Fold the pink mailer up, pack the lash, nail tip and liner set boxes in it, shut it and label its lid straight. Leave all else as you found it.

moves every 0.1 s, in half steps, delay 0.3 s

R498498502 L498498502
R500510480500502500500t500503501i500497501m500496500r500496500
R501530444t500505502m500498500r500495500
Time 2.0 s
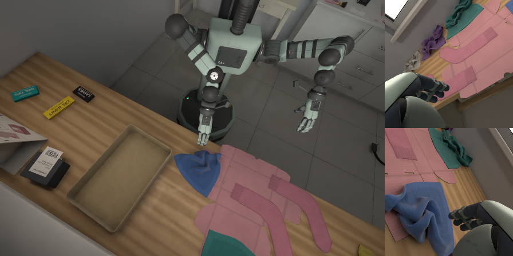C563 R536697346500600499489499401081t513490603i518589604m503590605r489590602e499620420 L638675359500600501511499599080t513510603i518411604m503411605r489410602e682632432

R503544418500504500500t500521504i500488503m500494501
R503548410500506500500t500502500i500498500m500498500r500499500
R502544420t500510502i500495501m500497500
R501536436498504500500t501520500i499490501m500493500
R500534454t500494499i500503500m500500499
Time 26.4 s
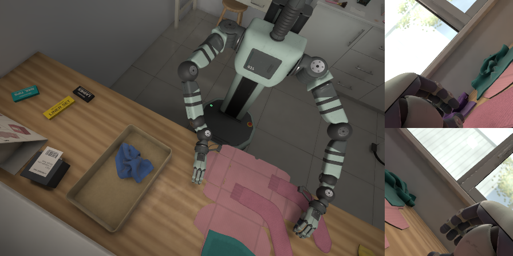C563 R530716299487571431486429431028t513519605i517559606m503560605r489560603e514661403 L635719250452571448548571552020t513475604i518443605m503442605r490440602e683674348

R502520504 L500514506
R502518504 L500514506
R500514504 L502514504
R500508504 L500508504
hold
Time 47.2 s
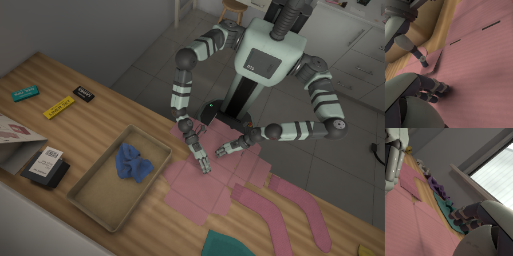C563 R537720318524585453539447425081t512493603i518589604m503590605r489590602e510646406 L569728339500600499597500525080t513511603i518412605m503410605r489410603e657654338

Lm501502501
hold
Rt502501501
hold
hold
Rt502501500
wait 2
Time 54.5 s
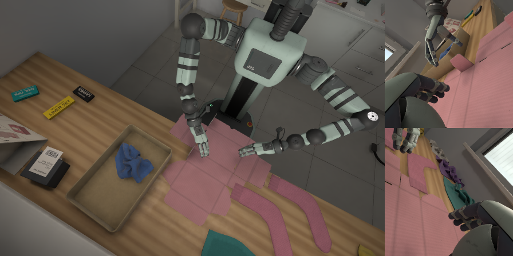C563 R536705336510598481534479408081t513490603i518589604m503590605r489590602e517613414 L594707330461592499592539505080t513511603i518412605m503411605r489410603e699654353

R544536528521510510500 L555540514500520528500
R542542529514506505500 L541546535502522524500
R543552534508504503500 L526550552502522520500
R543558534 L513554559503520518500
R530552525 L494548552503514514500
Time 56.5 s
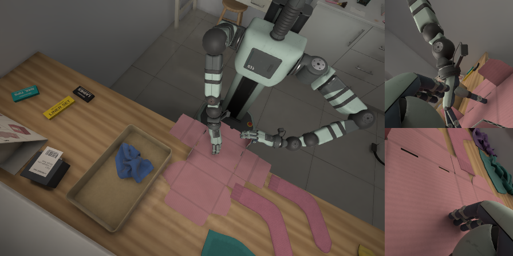C563 R554727347500600500523500403081t512490603i518589604m504589605r489590602e534618401 L590710352439578514576563481080t513509604i518412605m503411605r489410603e700661354

Rm500502501 L464542521497500490500
L473546516497500490500t501500500
L485530509
L494510504
Rm500503501
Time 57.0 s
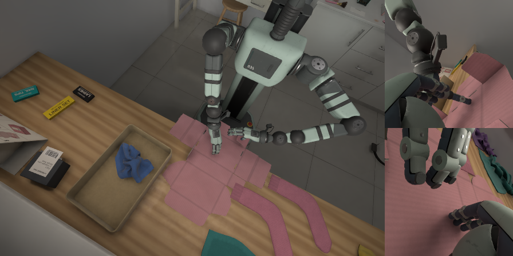C563 R554727347500600500523500403081t512490603i518589604m504589605r489590602e534618401 L580719358448584513582554480080t513509603i518412605m503411605r489410603e689664348

hold
Lt501498500
hold
Lt501497500
hold
Rm500503501 Lt500497501
hold
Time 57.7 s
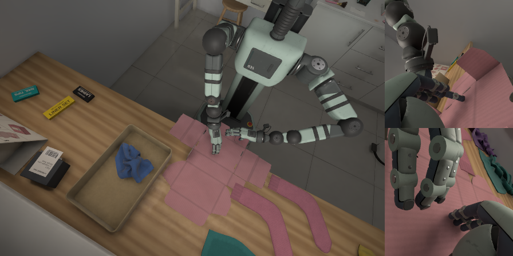C563 R554727347500600500523500403081t512490603i518589604m503589605r489590602e534618401 L579720358449585512582553480080t514509603i518412605m503411605r489410603e688665347

Lt500497501
Lt500498500
R500514504m500504500
L500502500t500498500
hold
hold
Lt500498501
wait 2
Rm500504500 Lt500499500
L500500500
L502490498500500504500e509508507
L504480496502500506500e515500507
L506474496502498506500e515494507
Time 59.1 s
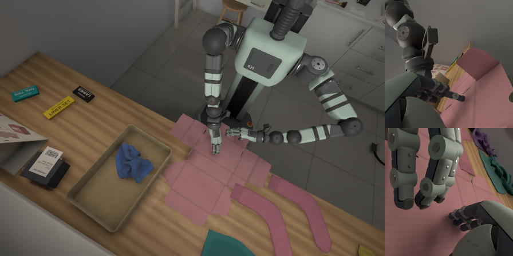C563 R554727348500600500523500403081t512490603i518589604m503590605r489590602e534618401 L579720358449585512582553480080t513507603i518412605m503411605r489410603e688665347

L508472497502500506500
L510476495502500506500
L513476493501500508500
L515478491501500508500
L517480489502500506500t499503501
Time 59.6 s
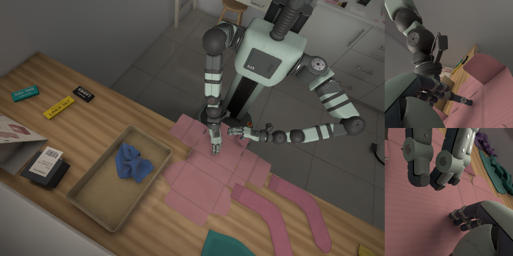C563 R554727348500600500523500403081t512490603i518589604m503590605r489590602e534618401 L581715357445582513580557480080t513507603i518412605m503411605r489410603e692663349

L517482489502500506500t499504500
L519484489502500506500
L521486488502500506500
L523490486502500506500
L525490484503500508500
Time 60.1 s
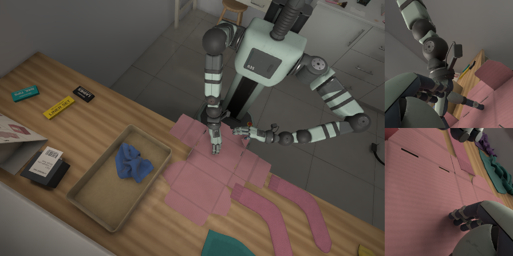C563 R554727348500600500523500403081t512490603i518589604m503590605r489590602e534618401 L585709355439578514576562481080t513510603i518412605m503411605r489410603e698662353

L530486476503498508500
L539480459503496510500
L543474437503492514500
L525482418501490514500
R500512504506500500500 L500492404501488510500
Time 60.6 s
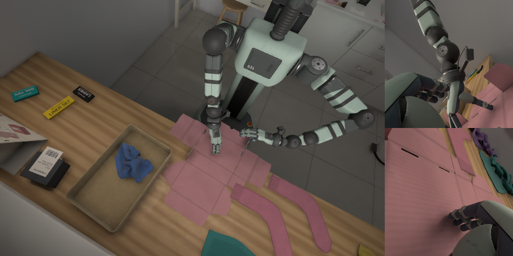C563 R554727348500600500523500403081t512490603i518589604m503590605r489590602e534618401 L593705350434574515572568483080t512511603i518412605m503411605r489410603e704660357

R500512504500500504500 L484500396501486508500
R502510506493498507500 L480502394501484508500e458524471
R502508506489498511500 L480500396499484508500e454530472
R502506506487500511500 L480502398500484506500
R501506508487500511500 L476508400500486506500
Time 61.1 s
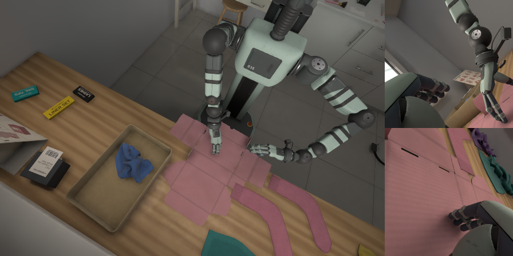C563 R554728348498600497523497403081t512490603i518589604m503590605r489590602e534618401 L595702325425566509565575492080t512511603i518412605m503411605r489410603e698663353

R499504508485500511500m500500501 L474518404500488504500
R499504508483500511500t501501501m500498501 L471532413
R499504508483500509500 L472548429
R499504508483500509500t502501501m500497500e501518490 L479560458
R499504508483500511500m500496500e501520490 L487564487500498500500
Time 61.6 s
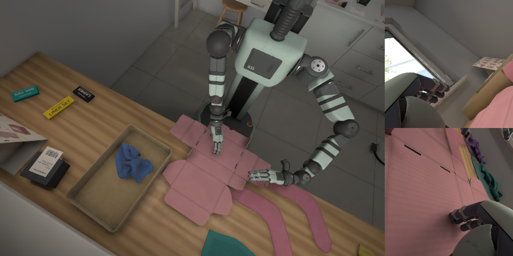C563 R555728348488598484524487404081t512489603i518589604m503594606r489590602e538618399 L589705297421562500562579500080t512511603i518412605m503411605r489410603e680672345

Rm500496500 L483540509
Rm500496500 L472514522
Rm500496500 L466500527
L468498525
R498506500506500496500m500497500 L481498516
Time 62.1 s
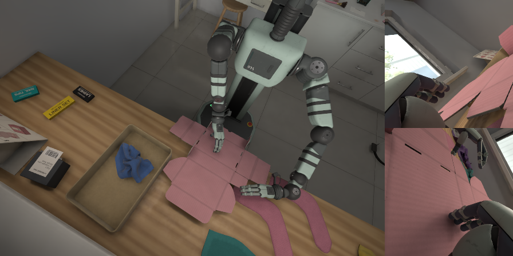C563 R555728349481594472525477406081t513490603i518589604m503591605r489590602e538620398 L583718290421561500561579500080t512511603i518412605m503411605r489410603e668681345

R498506498513500491500
R496506498517500489500m501497500 Lt501500500
R496506500517498489500 L498498504
R496506500517498489500m501498501 L496494506
R496506502517500489500 L496490506498500496500
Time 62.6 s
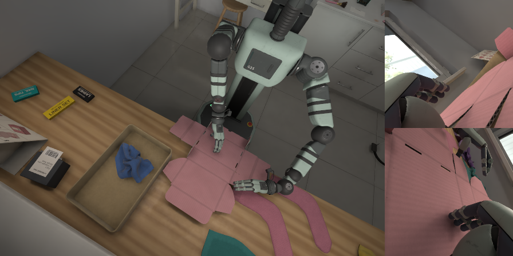C563 R555728348485596478524482405081t512489603i518589604m503589605r489590602e537619399 L578718294421562499562579500080t512511603i518412605m503411605r489410603e668680345

R496506502517500489500t502502501 L493488507498500494500t501499501
R496508500517500487500 L491484507500500494500
R496508500517500487500 L489484509500500494500
R498508502517500489500m501499501 L489484509500500494500t502498501
hold
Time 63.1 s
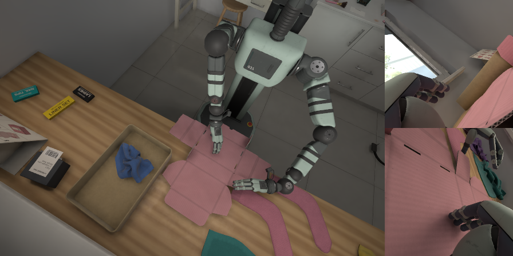C563 R554728348494600493523495403081t513489603i518589604m503589605r489590602e535618401 L577716295423564499564577500080t512512603i518412605m503411605r489410603e669677344

R500512506508500499500t499500500m500500502 Lt502498501
R500512506
L498498502
L496496502500500498500
Rm500501502 L485488507501500492500
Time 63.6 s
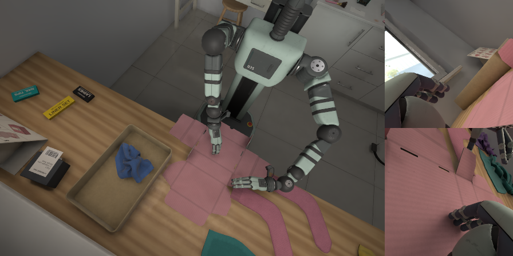C563 R554727347500600500523500403081t514490604i518589604m504588605r489590602e533618401 L576714296425566499566575500080t513510604i518412605m503411605r489410603e670674343

L473480514499500488500t500499500
Rm500502502 L460476519499498486500t500499500
L454478524501498486500t499500500
Rm500502501 L452484526501500486500t500501500e483478493
L450492528499500486500
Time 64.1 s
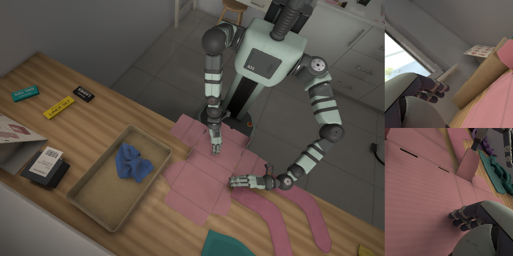C563 R554727347500600499523500403081t513490603i518589604m503588606r489590602e533618401 L571711299430571499571570500080t513509604i518412605m503411605r489410603e670669342

Rm500503500 L450504528499500488500
L452516526501500488500
L456528525501500488500
Rm500503500 L460534521501500488500
L466542517501500488500t501498501
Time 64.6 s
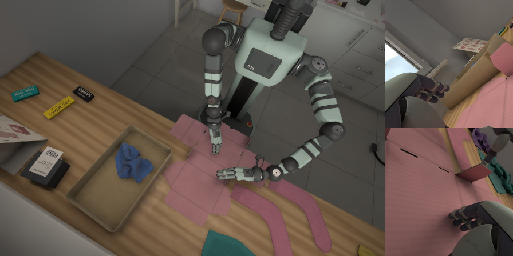C563 R554727348500600499523499403081t513490603i518589604m503589606r489590602e533618401 L559711306439579499579561500080t512511603i518412605m503411605r489410603e663664340

Rm500504500 L475544514501500490500
L485528509
hold
Lt502498501
hold
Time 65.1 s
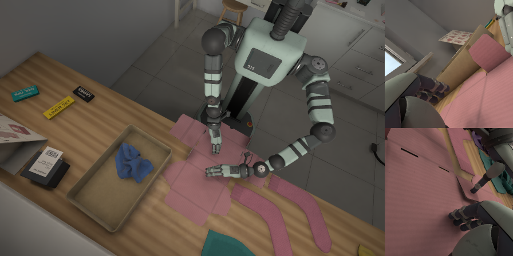C563 R554727348500600500523500403081t513490603i518589604m503589605r489590602e533618401 L551720310447585500585553501080t512511603i518412605m503411605r489410603e654666339

hold
hold
Rm500503501
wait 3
Lt503498501
hold
Rm500504501
hold
hold
L500504502t503497501
L502496500500500504500
L506484498500500506500
L508474497499500508500
Rm500505500 L510472495499500508500
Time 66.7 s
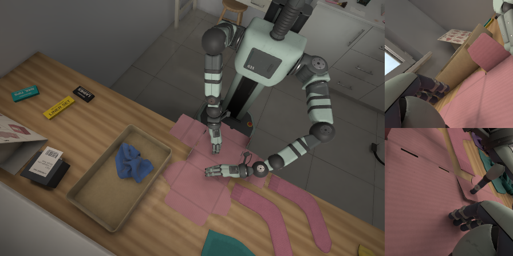C563 R554727348500600499523499403081t513490603i518589604m503589606r489590602e533618401 L551719310447585499585553500080t514509604i518412605m503411605r489410603e654666339

L512474495501500508500t500501500
L515476493502500506500t499502500
L517478491500500506500t498502500
L517480491499500508500
L519482489499500508500e522508504
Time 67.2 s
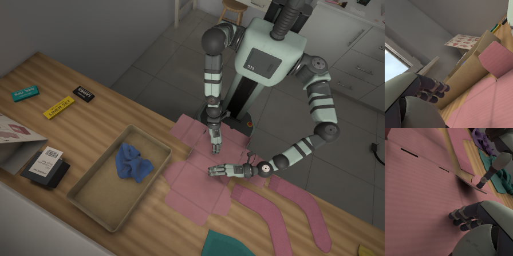C563 R554727348500600499523500403081t513490603i518589604m504589606r489590602e533618401 L554713309442581499581558500080t515509604i518412605m503411605r489410603e659664339

L521484488500500506500t499500500
L521488488502500506500
L523488488501500508500
L525492486499500508500
L527492484500500506500
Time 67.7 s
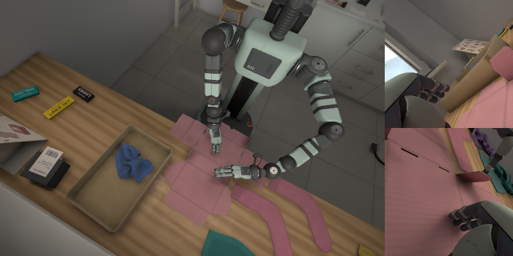C563 R554727348500600499523500403081t513490603i518589604m503590605r489590602e533618401 L559708306436577499577564500080t513510603i518412605m503411605r489410603e665664340

Rm500505499 L532494482
L532494480
L521496488
Rm500505500
L500500500
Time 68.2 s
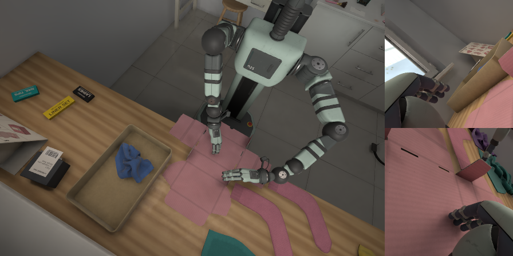C563 R554728348500600500523500403081t513490603i518589604m503590605r489590602e533618401 L567706301433574499574567500080t513510603i518412605m503411605r489410603e669664341

hold
Rm500505501 Lt500499501i500502501m500501500r500501500
R500514502 L502494500508498495500t500495501i500505501m500505500r500505500
L506486498517496489500t500492501i500508501m500508500r500508500
R500516504 L506480496521494486500t500489501i500510500m500511500r500510500
L506484498521496484500t500490501i500510500m500511500r500511500
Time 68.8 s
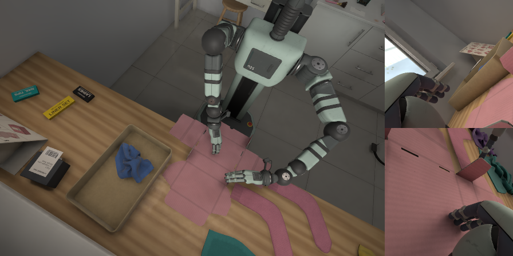C563 R554727348500600500523500403081t513490603i518589604m503589605r489590602e533618401 L568705301434575501575566502080t513509604i518414605m503412605r489412603e670663341

L506484498521496486500i500510500m500511500r500511500
L504486498519496488500t500496499i500504500m500505500r500505500
L504488498517496489500t500497498i500503500m500505500r500504500
L502490498515496491500t500495499i500502500r500503500
Rm500506500 L502492498515496493500t500492500i500507499m500505499
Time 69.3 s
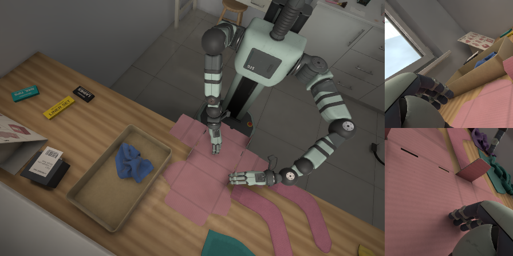C563 R554727348500600499523499403081t513490603i518589604m503589605r489590602e533618401 L570701301444582513583554517055t513496606i518429606m503427605r490427603e670657340

L500492498515496493500t499500500i500500499m500501500r500500499
L500492498517496493500t500499500i500501500m500502500r500503500
L498494498517494493500t500497500i500502500r500502500
L498496498518494495500t501485498i500509499m500504499
Rm500506501 L498496498520494496500t500498500i500501500m500501500
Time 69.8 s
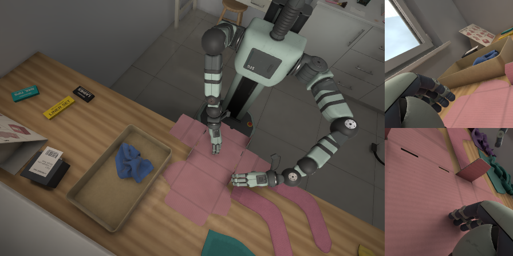C563 R554728348500600499523499403081t513490603i518589604m503589605r489590602e533618401 L571698301449583523585544527048t513492605i518431605m503431605r490429602e669654340

L498496498520492496500
L496496498520490496500
Rm500507500 L496498498522490496500i500498500
L496498496524490496500
L494498496526490496500
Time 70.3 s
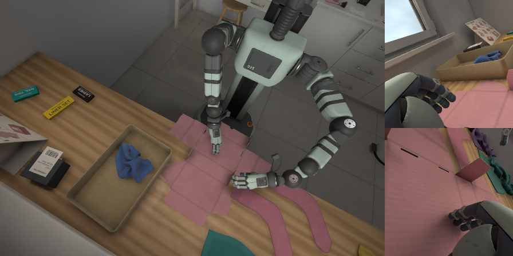C563 R554727348500600499523499403081t513490603i518589604m503589606r489590602e533618401 L571697300451580534585534541042t513488605i518433605m504433605r490432602e667653339

L494500498526488498500
L494502498528486498500
L494502496528486498500
Rm500507499 L492500497528486498500
L492502497530486498500
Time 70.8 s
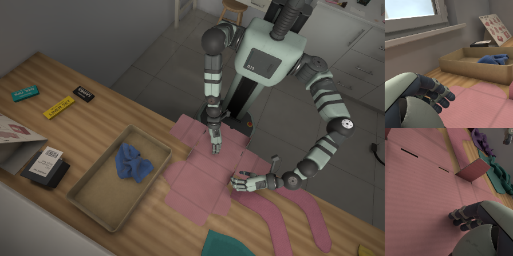C563 R554727348500600499523499403081t513490603i518589604m503589606r489590602e533618401 L569696300449571548580520556044t513489605i518433605m504433605r490432602e664654339

L490502497532484499500
L490504497532484499500e486522499
L492504497528484500500e492520499
L494504498526486500500e494512500
L492502497528486500500
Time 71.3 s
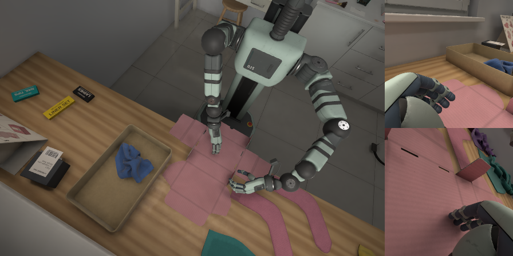C563 R554728348500600499523499403081t513490603i518589604m503590605r489590602e533618401 L567696300442557559572500570044t513489605i518433605m504433605r490432602e661657339

Rm499507500 L490504499530484500500
L490506497532482499500
L492506497532482499500
L492508499532484501500
L492508499530484500500
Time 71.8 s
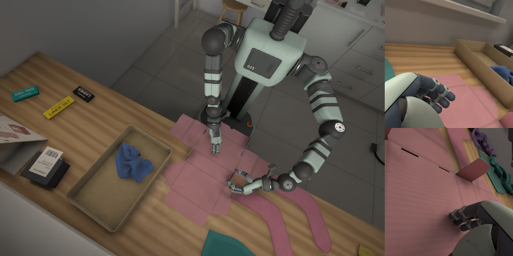C563 R554728348500600499523499403081t513490603i518589604m503590605r489590602e533618401 L564696299433540563561480577044t513489605i518433605m504433605r490432602e660660339

Rm500507500 L492508499526486500500
L492508499524488500500
L494510500522488500500
L496510500518490499500
L496510500514492501500
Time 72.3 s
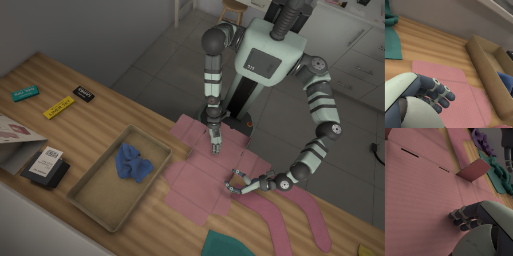C563 R554728348500600499523499403081t513490603i518589604m503590605r489590602e533618401 L562698299425524562550459577044t513489605i518433605m504433605r490432602e659664339

L496510500512494501500
L498512500510494501500
L498512500508496501500
L500518500
L500526502502498500500
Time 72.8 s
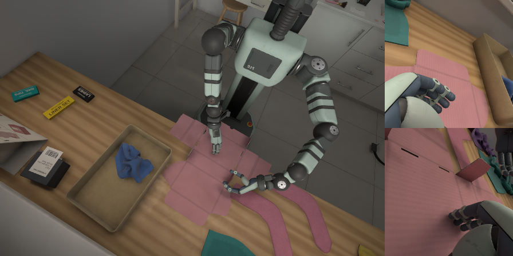C563 R554728348500600499523499403081t513490603i518589604m503590605r489590602e533618401 L561700299420516559544449574044t513489605i518433605m504433605r490432602e659667340

L502538502502498500500
L502544502502498502500
L502548502
L502544502500498502500
L502528502
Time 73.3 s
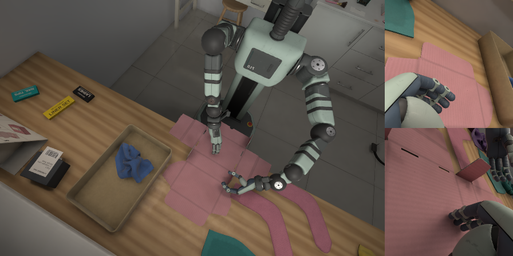C563 R554728348500600499523499403081t513490603i518589604m503590605r489590602e533618401 L561708299419513557543447573044t513489605i518433605m504433605r490432602e658671341

hold
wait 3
L498500498
L496502498
Rm500506500
hold
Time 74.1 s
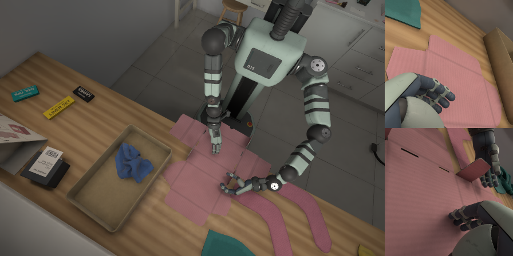C563 R554727348500600499523499403081t513490603i518589604m503590605r489590602e533618401 L561714299419512557543448574044t513489605i518433605m504433605r490432602e657674341

hold
L507500509
L512500519
L514496523500500502500
L514492523498500504500e535512509
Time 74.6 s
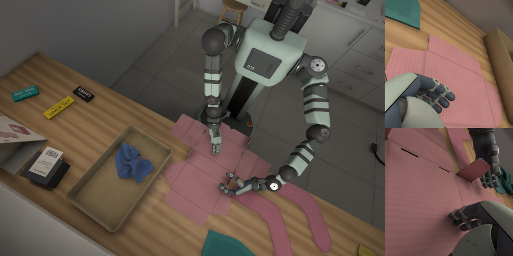C563 R554727348500600499523499403081t513490603i518589604m503590605r489590602e533618401 L561714300419512557543448574044t513489605i518433605m504433605r490432602e658674342

L512486519494500505500
L511482517489500507500
L511480519487500509500r500502500
Rm500507500 L512480521489500509500
L512482523489500507500r500504500
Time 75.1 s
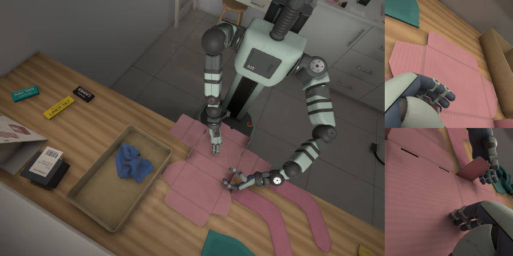C563 R554727348500600499523499403081t513490603i518589604m503590605r489590602e533618401 L565711305418512556545453576044t513489605i518433605m504433605r490430602e668676343

L512484525489500507500
Rm500504500 L514488525491498507500r499505500
Rm499501501 L514488527491500509500r499506500
L516492529489500507500
Rm498499501 L514492529489500507500
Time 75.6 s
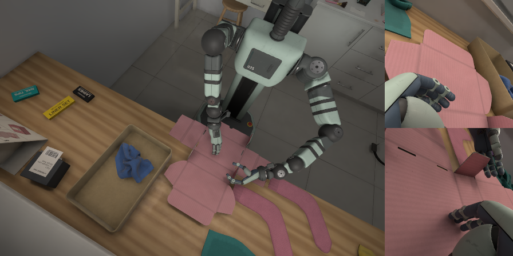C563 R554728347500600499523499403081t513490603i518589604m504594605r489590602e533618401 L568706310417512554548465581044t513489605i518433605m504433605r490429602e677677346

Rm498498501 L516498529491500507500r500506500
Rm497497501 L516500531494500505500
R496514504508500501500m497496502 L516504531494498505500
Rm497495502 L516506531496498506500
Rm497495502 L515510533498500504500r498505500e521514518
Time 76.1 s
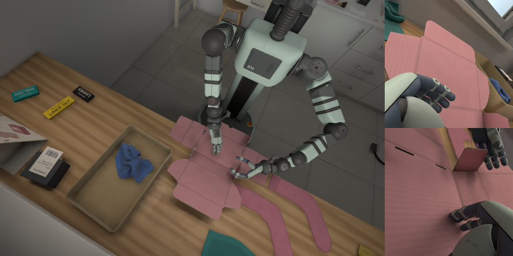C563 R555728347500600499523499403081t513490603i518589604m505594604r489590602e533618401 L572704317416511553550478584044t513489605i518433605m504433605r490431602e684678349

Rm497494502 L516514531498500504500
L516518531498500504500
Rm497493502 L516522531500500502500
Rm497492503 L514526531502500500500r497503500
Rm497491503 L514530529502500502500r497502500
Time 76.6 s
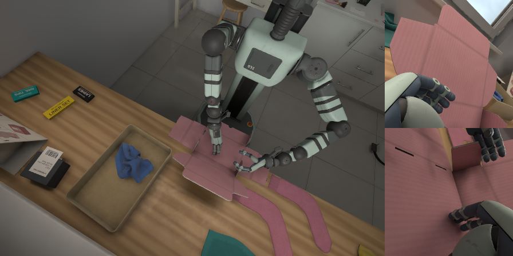C563 R555728347500600499524499403081t513490603i518589604m504593604r489590602e533618401 L577703323415510552551488585044t513489605i518433605m504433605r491434602e690680353

L514534527502500502500r496500500
R494514505m497490503 L514536525502500500500r496499500
Rm497489502 L509532515r496498500
Rm497488502 Lr495497500
Lr495496500
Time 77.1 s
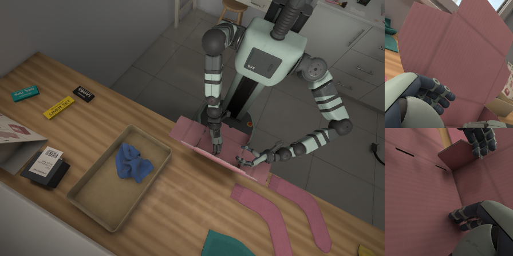C563 R555728347500600499524499403081t513490603i518589604m503594605r489590602e533618401 L580705330415509551551496586044t513489605i518433605m504433605r492436602e694681357

Rm498487502 L500524500r494495500
L500524502r494494500
Rm498486503 L504526506r493494500
L505526510r493494500
Rm498485503 L507524513r492495500
L507522511r492495500
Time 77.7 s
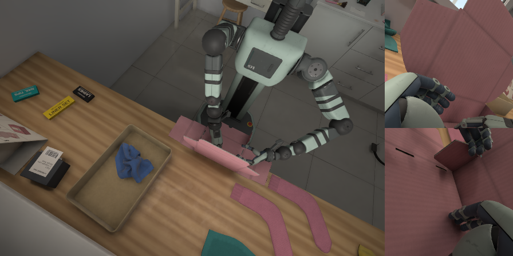C563 R555728347500600499524499403081t513490603i518589604m503593604r489590602e533619401 L581706331415509551551496586044t513489605i518433605m504433605r492434602e695681357

Rm498484502 Lr492495500
L500520500
Rm499484502
Rm499484502
R493512507m499484502
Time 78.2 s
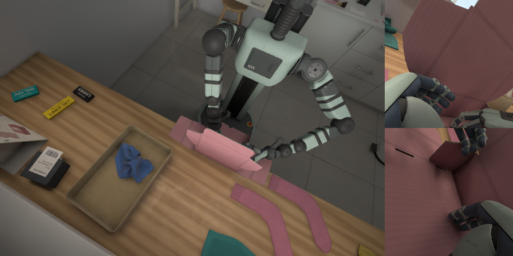C563 R555728347500600499524499403081t513490603i518589604m503592605r489590602e533618401 L582706334415509551551495586044t513489605i518433605m504433605r489432602e697680358

R493502507 Lr495495500
R495490510506500500500t500505501i500496501m500490501r500498500
R507484515494492496500t500509501i500492501m501496500r500495500
R520482520483484493500t500511501i500490501m501501499r500492500
R528486526475482490500t499506500i500493500m501497499r500490500 Lr496495499
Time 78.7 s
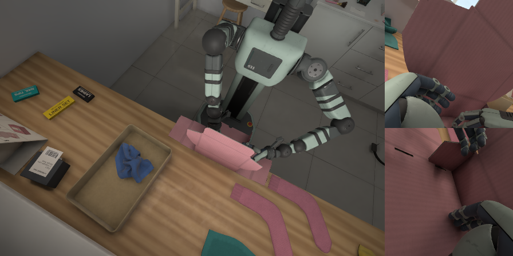C563 R554727348500600500524501403081t513490603i518589604m502582606r489590602e533617401 L582706334415509551551495586044t513489605i518433605m504433605r488432603e697680358

R530490527471480488500t499504500i500496500r500490500
R532492529469480487500t499504500i500496500m500495500r500495500
R534492529469482485500t500505500m500499500r500496500
R534494531467488485500t501520499i500489500m500495500 Lr496494499
R534496531467492483500t500501500i500499500m500498500
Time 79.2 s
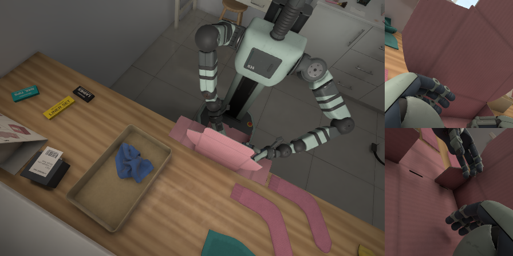C563 R561723353509598482537479410064t512501605i517578605m503578605r489577602e523621405 L582706334415509551551495586044t513489605i518433605m504433605r489433602e697680358

R533498533467496483500t500497500m500499500
R535498535465498481500
R535500535463500481500e460644525 Le496506500
R537500535463500481500e467652541
R537500533463500481500e478648554
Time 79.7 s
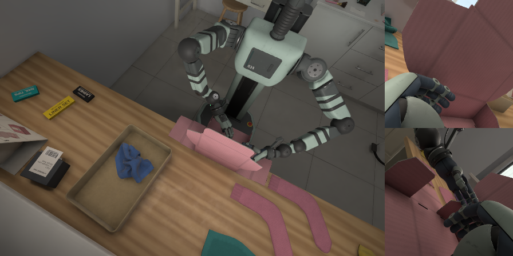C563 R571721361524586455540449424055t512507605i517574606m503574605r489575602e508645408 L582706334415509551551495586044t513489605i518433605m504433605r490432602e697680358

R540500531463498481500e493636560 Lr495494500
R542500525463496481500e510620555
R545502520465496481500e522604546
R549506514467494481500e533590533
R550510506471494484500e542576523 Lr495496500
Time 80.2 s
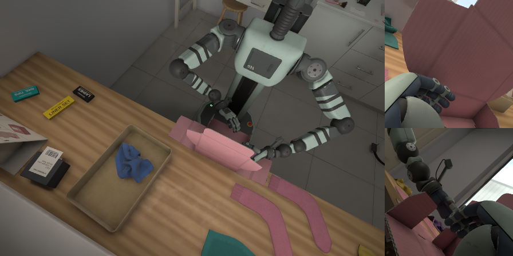C563 R582721369538562431529422445058t512504605i517575605m503575605r489575602e504681421 L582706334415509551551495586044t513489605i518433605m504433605r490431602e697680358

R544522498481496488500e541564519
R533532491490498495500e535548517
R519524491496498498500e519528510 Lr495497500
hold
hold
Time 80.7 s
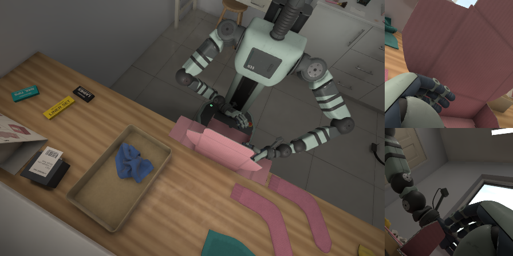C563 R595723371547538421519408467058t512504605i517575605m503575605r489575602e514701428 L582706334415509551551495586044t513489605i518433605m504433605r490431602e697680358

hold
Lr495497499
hold
R498502500
R496504498
Lr495495499
hold
